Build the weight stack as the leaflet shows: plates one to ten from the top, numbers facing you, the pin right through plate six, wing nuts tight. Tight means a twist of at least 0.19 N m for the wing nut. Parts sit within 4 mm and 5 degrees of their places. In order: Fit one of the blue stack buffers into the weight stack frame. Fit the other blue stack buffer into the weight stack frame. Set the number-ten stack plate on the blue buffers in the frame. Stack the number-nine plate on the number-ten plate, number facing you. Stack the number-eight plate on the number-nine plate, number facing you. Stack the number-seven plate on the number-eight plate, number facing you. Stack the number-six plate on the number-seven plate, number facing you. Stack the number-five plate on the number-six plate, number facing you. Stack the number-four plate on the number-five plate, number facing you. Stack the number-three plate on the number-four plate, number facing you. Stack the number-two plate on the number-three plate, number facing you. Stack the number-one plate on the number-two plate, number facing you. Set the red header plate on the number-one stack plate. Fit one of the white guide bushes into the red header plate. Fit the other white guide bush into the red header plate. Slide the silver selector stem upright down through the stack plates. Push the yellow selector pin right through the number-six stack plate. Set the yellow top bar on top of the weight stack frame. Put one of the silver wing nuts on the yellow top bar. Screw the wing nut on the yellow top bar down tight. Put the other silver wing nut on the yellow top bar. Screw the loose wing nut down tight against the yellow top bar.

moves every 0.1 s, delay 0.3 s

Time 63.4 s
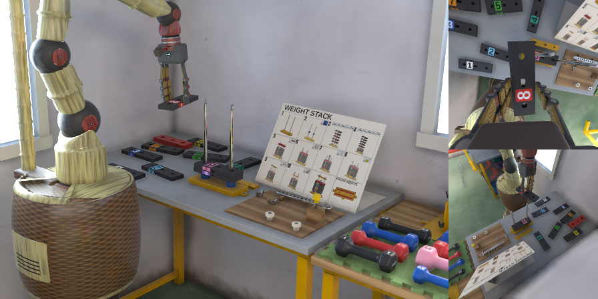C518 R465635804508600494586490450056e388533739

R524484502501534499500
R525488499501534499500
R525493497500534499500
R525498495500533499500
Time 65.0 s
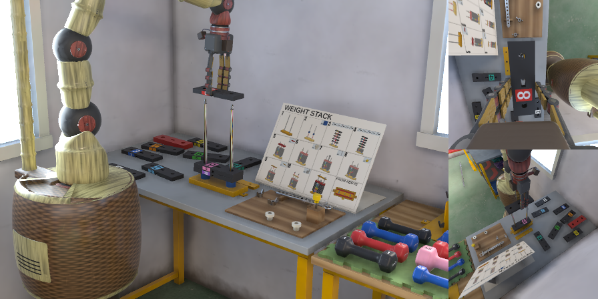C518 R498630804493600494434491426056e415535757

hold
R500498499
R500502498499501500500
R500507498
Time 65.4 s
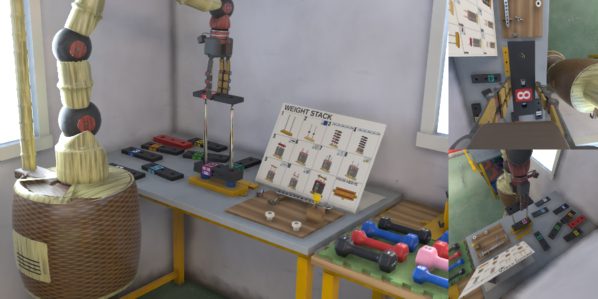C518 R498632804493600494434491426056e415535757

R499509499
R499511499
R499511499
R499519499
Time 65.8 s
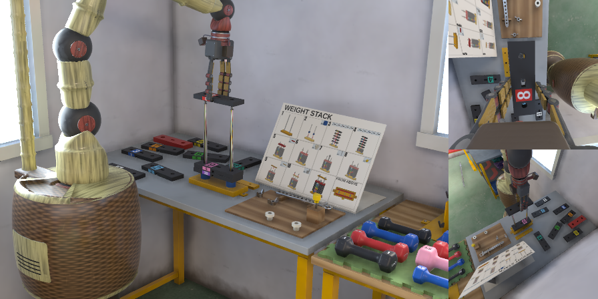C518 R499635803493600493433490426056e416535758

R499530500
R499542500
R499546500
R499548500
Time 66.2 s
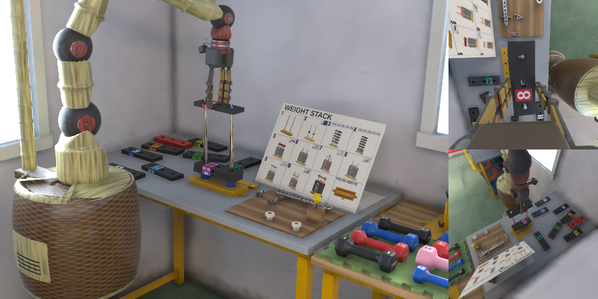C518 R499642803493600493433491426056e418536759

R499549500
R499549500
R499549500
R499543499
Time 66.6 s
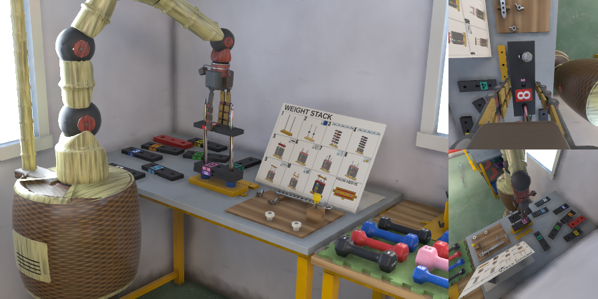C518 R499662803493600493433490426056e425540763

R499534499
R499522500
R499513500
R499505500
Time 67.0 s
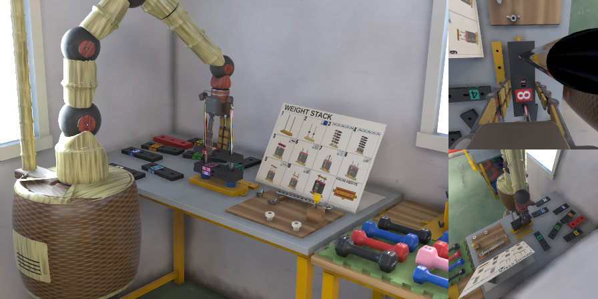C518 R499684803493600493433490426056e434547768

hold
hold
R499500500500500500511
hold
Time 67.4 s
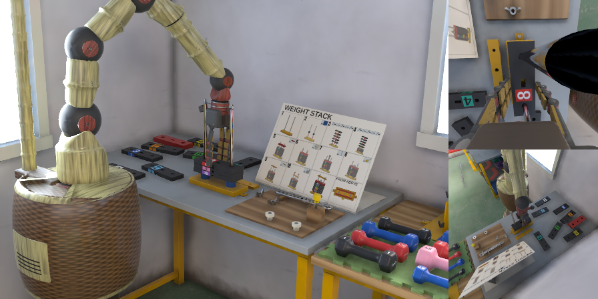C518 R499692803493600493433491426056e438550771

hold
hold
hold
hold
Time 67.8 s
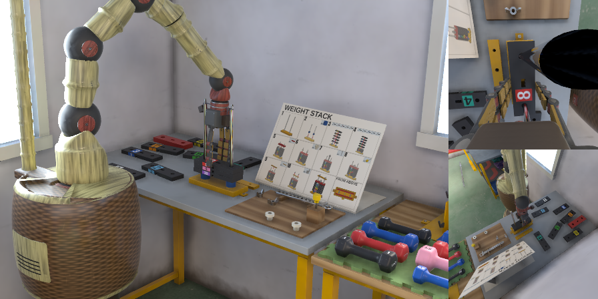C518 R499692803494600494433491426056e438550771

hold
hold
hold
hold
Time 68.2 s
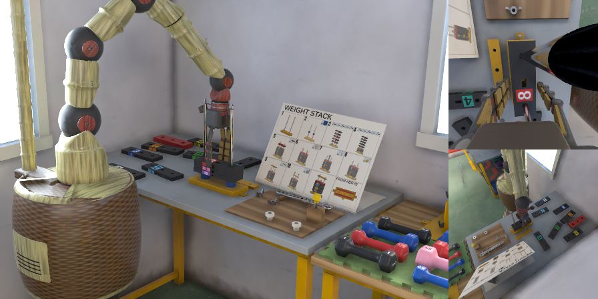C518 R499693804494600493433491426067e438550771

R499488499
R501478501
R509474510
R517481520
R526490532
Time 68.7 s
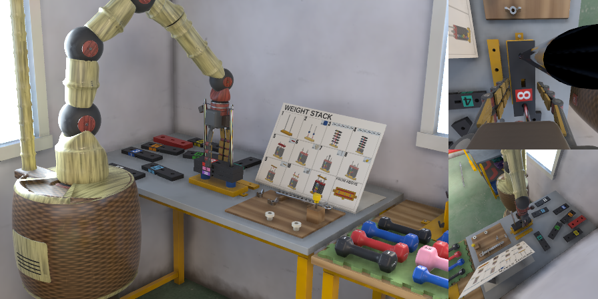C518 R498692803493600493433491426067e438549770

R527497540
R512501545
R492503547
R474504549
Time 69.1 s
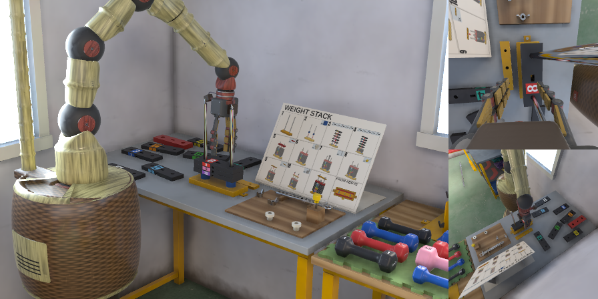C518 R505684811494600493433491426067e440550773

R465505552501499500500
R461507553
R460508553501498500500
R459507552
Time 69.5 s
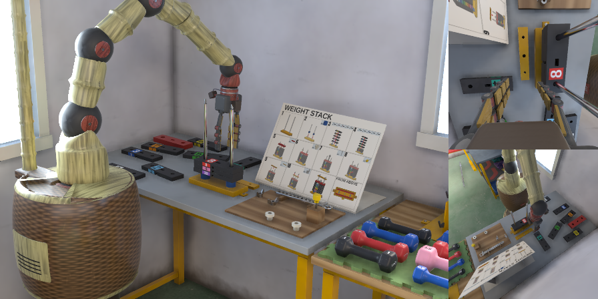C518 R505686830493599493433490426067e443554783

R459507552501498500500
R459507551501498500500
R458507550501498500500
R458506550501497500500
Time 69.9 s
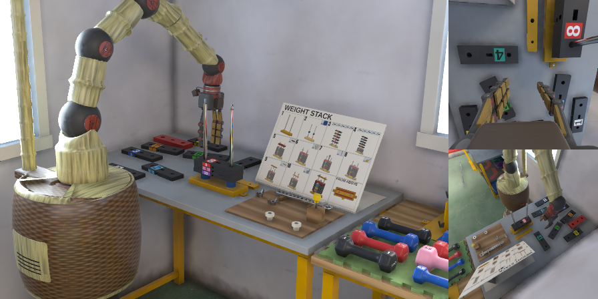C518 R490689852494600492435490425067e438557794

R458506550501497501500
R459507550501496501500
R459508550501496501500
R458507549501495500500
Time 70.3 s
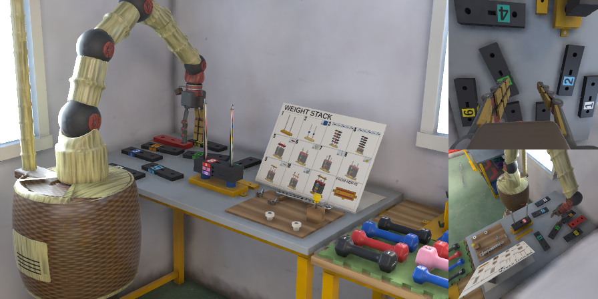C518 R473693873495600492437490423067e432562806

R459507548501495500500
R463507542502496500500
R471509534502497500500
R483512520501498500500
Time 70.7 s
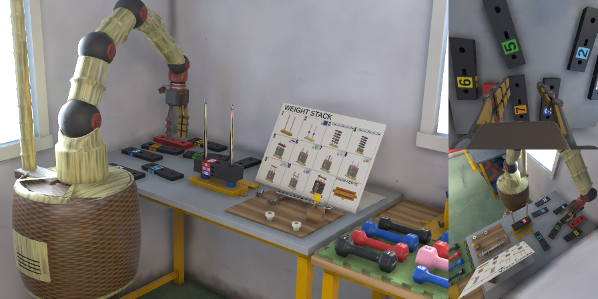C518 R456696894495599491442490419067e425569819

R493516508
R499511501
R500503499
hold
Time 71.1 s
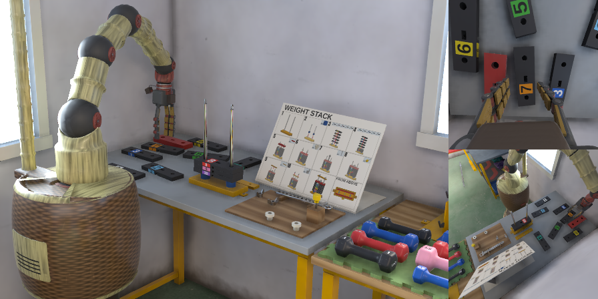C518 R444701909496600491446490417067e420577828

R500498498
hold
hold
R501499498
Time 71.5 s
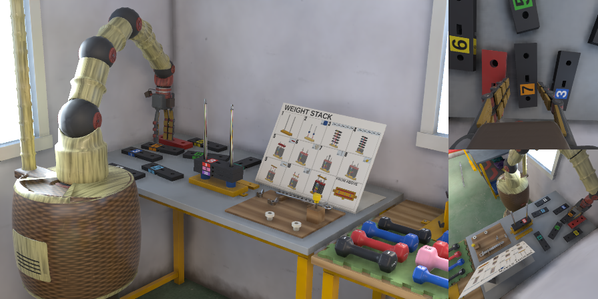C518 R444704909496600492446491416067e420579829

R502498498
hold
hold
hold
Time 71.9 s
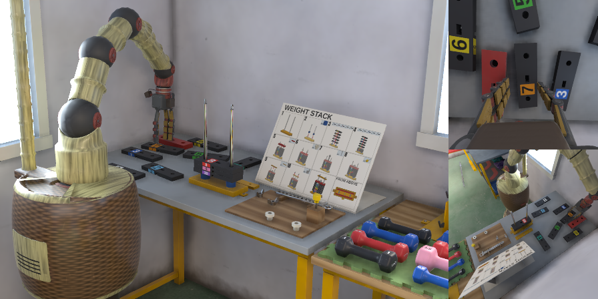C518 R444704909496600492446491416067e420579829

R497502495
R494506491501499501500
R494510491
R497511494
R499511498
